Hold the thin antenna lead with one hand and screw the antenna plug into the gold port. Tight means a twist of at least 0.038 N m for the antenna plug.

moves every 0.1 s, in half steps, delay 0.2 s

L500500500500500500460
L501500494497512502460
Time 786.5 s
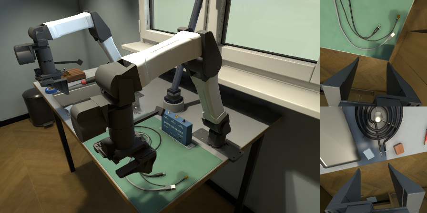C530 R389604464501600499564498423075 L483606352499600502565502424075

L500500487489532506460
L503506485485554507465
L507514487485570507500
L511514491485578507500
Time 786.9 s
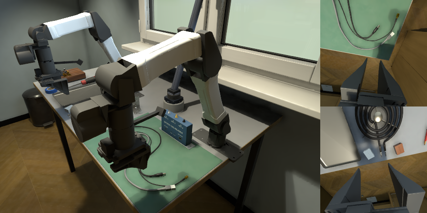C530 R389604464501600499564498423075 L483607352498600501559502419016

L509512493485580507500
L511514491486580505500
L511516491486580505500
L511520491486580505500
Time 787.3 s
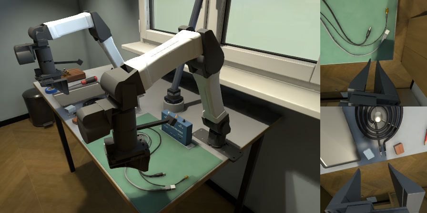C530 R389604464501600499564498423075 L486611353498600500530501405016

L509520493485582504500
L507522492486580505500
L504526492485578507500
L504532492486566505500
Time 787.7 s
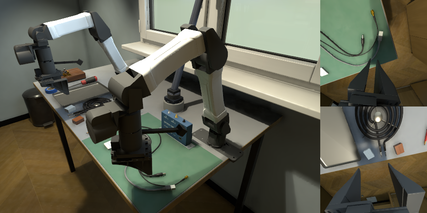C530 R389604464501600499564498423075 L489616354499600500497500400016

L502540493486552505500
L502546496491536502500
L507554499498522497500
L507544499499512496500
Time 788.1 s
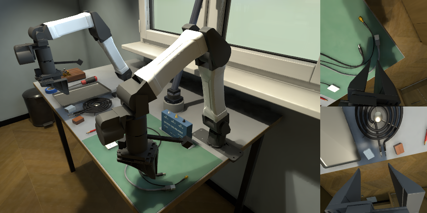C530 R389604464501600499564498423075 L492623356499600499472499404016

L505534496499506496500
hold
hold
L504520499501504494500
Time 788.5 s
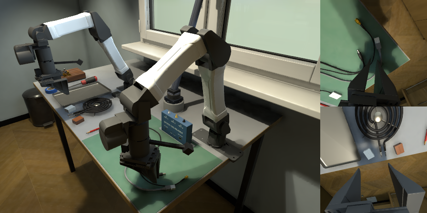C530 R389604464501600499564498423075 L492626356500600499469499405016

L506522505505504494500
L507524512508504494500
L501530507506504498500
L492536503504504502500
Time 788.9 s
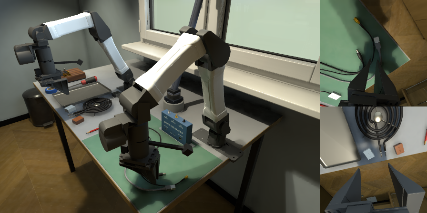C530 R389604464501600499564498423075 L492627356500600500469500405016

L491542502
L494546502
L498544504
L503538508504504499500
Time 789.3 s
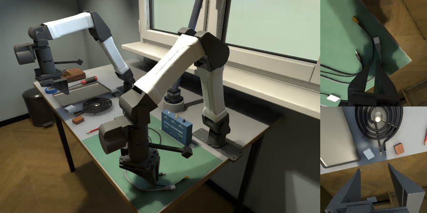C530 R389604464501600499564498423075 L492630356499600500469500405016

hold
hold
L503530508504504499484
hold
hold
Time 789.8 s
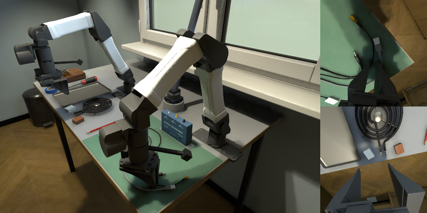C530 R389604464501600499564498423075 L492631355499600500469500405016

hold
hold
hold
hold
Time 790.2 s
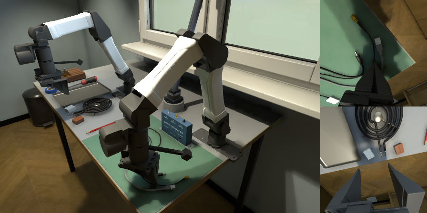C530 R389604464501600499564498423075 L492631356500600501468501405000

R513488477485482504460 L509478518509488498500
R527476454471462508460 L516428531514472499500
R551466435457442510464 L521384540520458500500
R573456418449428512500 L519348544521446504500
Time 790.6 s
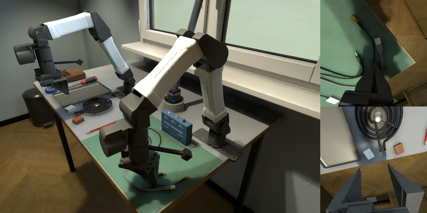C530 R389605463501600498565498424051 L492631356500600501469501405000

R584448412444422513500 L513338543517440512500
R587448413444420513500 L516350551518436514500
R586454418446422512500 L522374561521436511500
R588458421447422511500 L523396568525436509500
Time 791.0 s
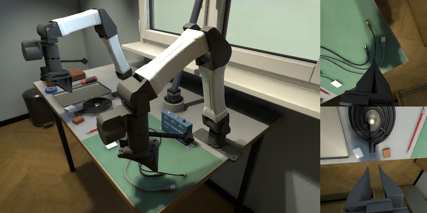C530 R398601456501599484582490443026 L493616359497600506486506401000

R591458422449422509500 L521408570525438509500
R594458422449422509500 L520414571523438510500
R597456422448422508500 L524424573522438508500
R601458424448422508500 L526432576523436507500
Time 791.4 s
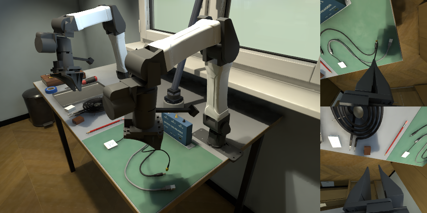C530 R413595445508593463597484482026 L495601366489599513515514402000

R608458427446422506500 L526436576523436507500
R612458428447422503500 L526442576525436506500
R616460430446422499500 L526448576525438506500
R621464434446422496500 L526454576526438505500
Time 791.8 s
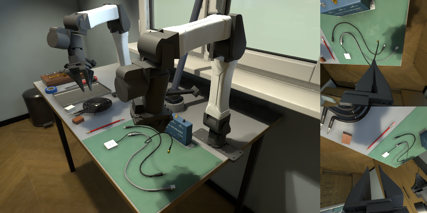C530 R428591436522584451597486520026 L498592374480597516538522410000

R629480435450422491500 L525460574525438506500
R638496436455422484500 L521464570525438506500
R647502441457420480500 L515468562521438511500
R654508447459422476500 L506474554519438515500
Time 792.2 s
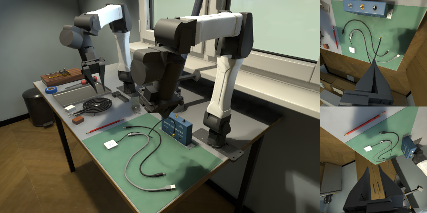C530 R445589428542574447584490554026 L501585382472595517558531425000

R660520452464422470500 L506480554519438515500
R668528458467422467500 L506484554521438517500
R671522459467422465500 L505486555522438516500
R668514458466424463500 L507488555521440514500
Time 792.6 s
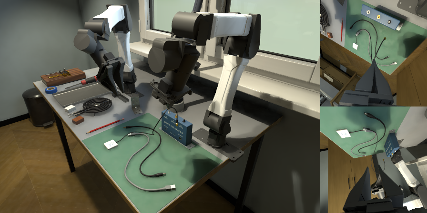C530 R466589422566560456559495581026 L504582390463592514573538444000

R659514463469428463500 L508492552520444512500
R645512466471436466500 L507496548519450511500
R626508476477446470500 L508500537515456509500
R605512489488456474500 L508504527511462504500
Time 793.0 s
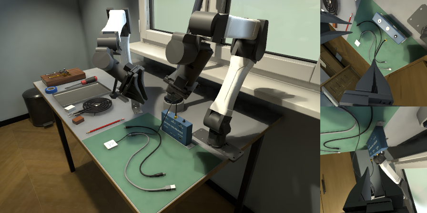C530 R489595418586546478527495596026 L507581397455589510582546467000

R581512493494466482500 L506504518508468504500
R557512491496476488500 L505506514505476504500
R536508495498484491500 L503506508502482503500
L502508506
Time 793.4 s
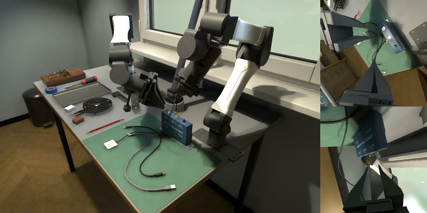C530 R503597416593536494507498600026 L509580402450587507585550482000

hold
hold
hold
L498506494497496500500
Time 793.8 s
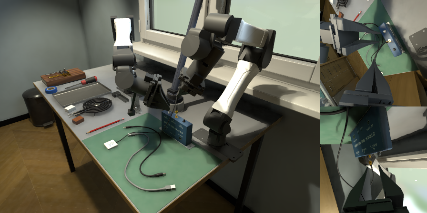C530 R506597416594534497503500600026 L510580404449586506585551487000

hold
hold
hold
hold
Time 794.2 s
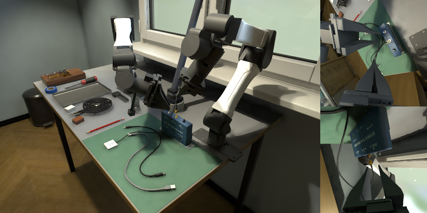C530 R506597416594534497503500600026 L510580404449586506585551487000

hold
hold
hold
hold
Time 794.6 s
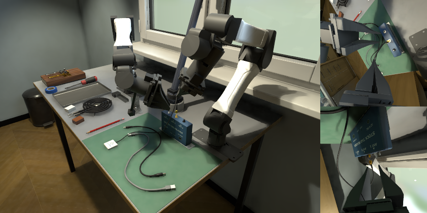C530 R506597416594534497503500600026 L510580404449586506585551487000

hold
hold
hold
hold
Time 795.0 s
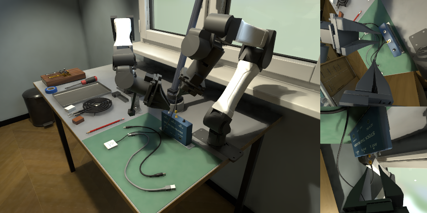C530 R506597416594534497503500600026 L510580404449586506585551487000

hold
hold
hold
hold
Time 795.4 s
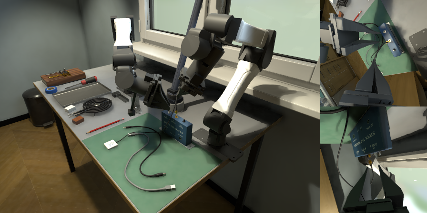C530 R506597416594534497503500600026 L510580404449586506585551487000

hold
hold
hold
hold
